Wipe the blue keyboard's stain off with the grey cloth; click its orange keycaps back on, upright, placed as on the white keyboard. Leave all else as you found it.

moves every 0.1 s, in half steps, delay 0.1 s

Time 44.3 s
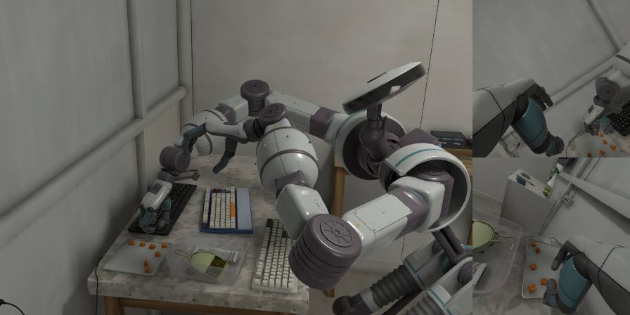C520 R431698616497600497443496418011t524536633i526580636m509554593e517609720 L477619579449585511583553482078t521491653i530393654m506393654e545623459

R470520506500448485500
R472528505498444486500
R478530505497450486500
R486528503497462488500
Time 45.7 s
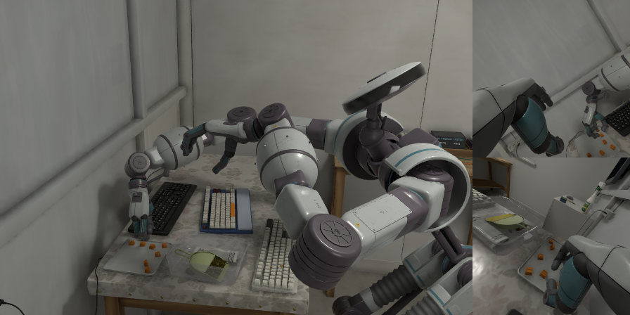C520 R424705617514599499494500400011t524536633i526580636m509554593e506630704 L476619579449585511583552482078t521491653i530393654m506393654e545623459

hold
B500500503
B500500514
B500500532
R500500496 B500500546
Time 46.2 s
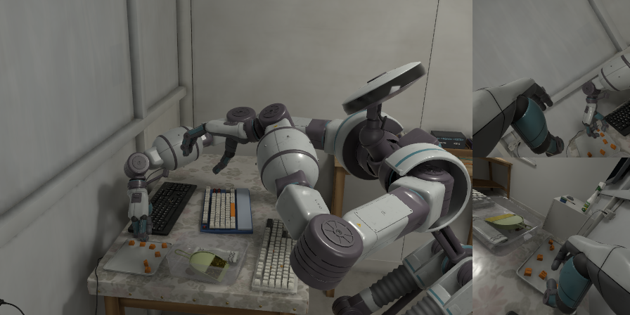C520 R424705615514599499495500400011t524536633i526580636m509554593e505630703 L477619577449585511583552483078t521491653i530393654m506393654e547623458

B500500548
B500501537
hold
hold
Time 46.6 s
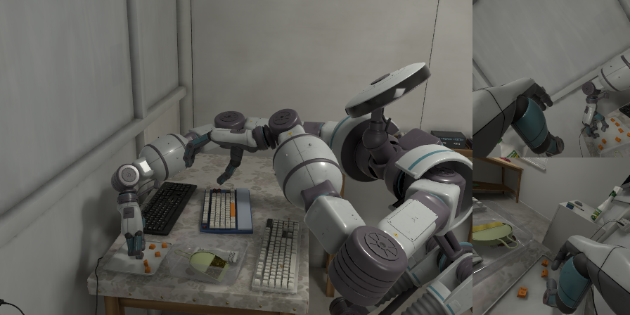C520 R424705587514599501507500400011t524536633i526580636m509554593e493630684 L481619556448585505585553493078t521491653i530393654m506393654e565623447

hold
R499502503
hold
hold
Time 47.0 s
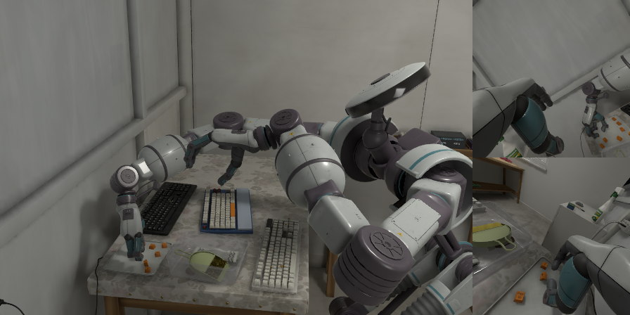C520 R424705587514599501507500400011t524536633i526580636m509554593e493630684 L481619557448585504585552493078t521491653i530393654m506393654e565623447

hold
hold
R502502499t500501500i500499500
R511512495500494500500i500498499
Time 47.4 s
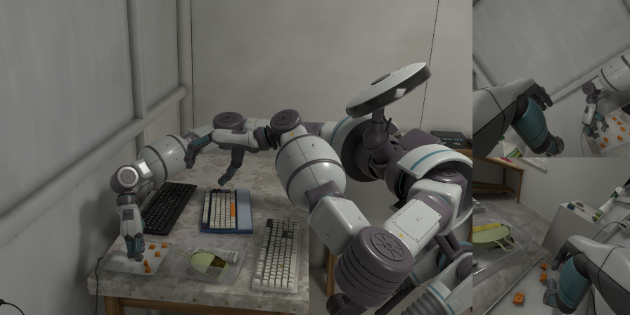C520 R424705587514599501507500400011t524536633i526580636m509554593e493630684 L481619556448585504585553493078t521491653i530393654m506393654e566623447

R521520494500490500500t501504499i501497499m500500497
R517518495500492500500t501500500i500499500m500501500
R506506498500496500500t500501499i500498499m500500499
R500500500t500503499i500497499m500500496
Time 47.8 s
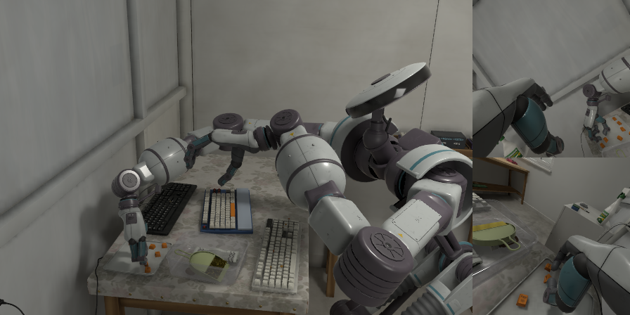C520 R427708586514599502512500401008t525538633i526578635m509554591e493631684 L481619556448585504585552493078t521491653i530393654m506393654e566623447

Rt499500500i500501500m500500501
Rt500500501i500501501
hold
R500502500t500501501i500499501
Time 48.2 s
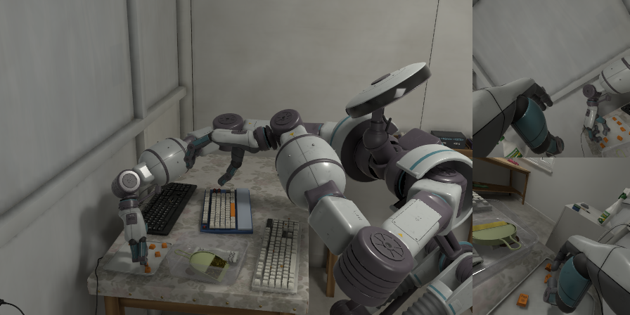C520 R427708586514599502513500401007t524539633i526578635m509554592e493631683 L481619556448585504585552493078t521491653i530393654m506393654e566623447

R501510497t500504500i500495500
R501518497t500505500
R501516497i501495500
Rt500503500i501495500
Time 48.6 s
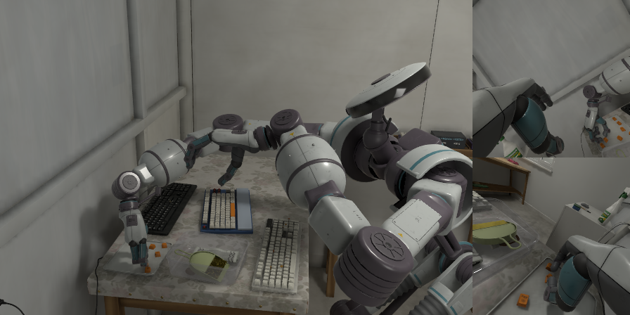C520 R427710585514599502513500401003t524541633i527574635m509554593e493632683 L481619556448585504585553493078t521491653i530393654m506393654e566623447

Ri501495500
R500504500t500502501i501495500
Rt500503501i500500499
hold
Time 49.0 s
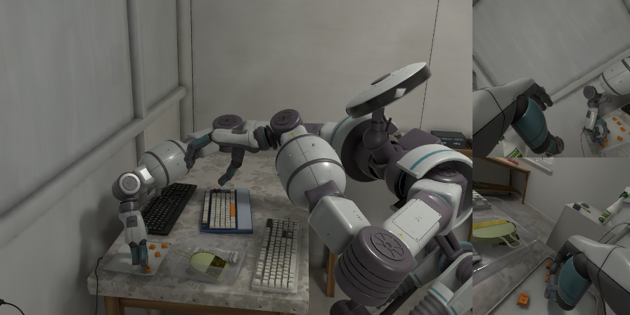C520 R427710585514599502513500401000t524545633i528570636m509554593e493633683 L481619556448585504585553493078t521491653i530393654m506393654e566623447

Rt500503500
Rt500503500i500501500
hold
Rt500503501
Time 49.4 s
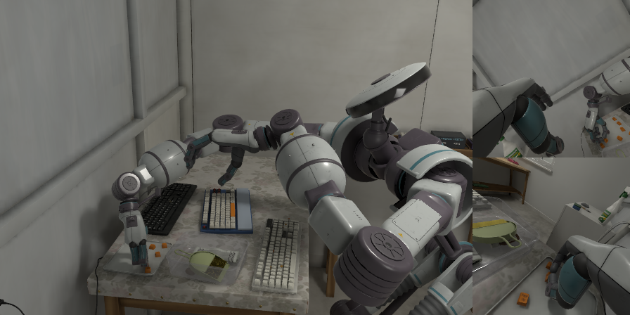C520 R427710586514599502513500401000t525548632i527571635m509554593e493633683 L481619556448585504585553493078t521491653i530393654m506393654e566623447

Rt500499501i500499500
Rt500500499i500496499m500500497
Rt500501499i500495498m500499496
R500498500t500500499i500498499
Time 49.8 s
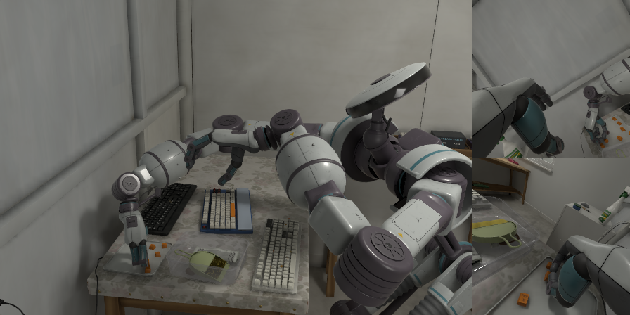C520 R427711585514599502513500401000t525550632i527570635m509554592e493633683 L481619556448585504585553493078t521491653i530393654m506393654e566623447

R500486500t499493501i499506500m499500500
R503480501t499486502i498513501m500500503
R505484502500496500500t500483503i498514501
R507492501t500488502m500500502
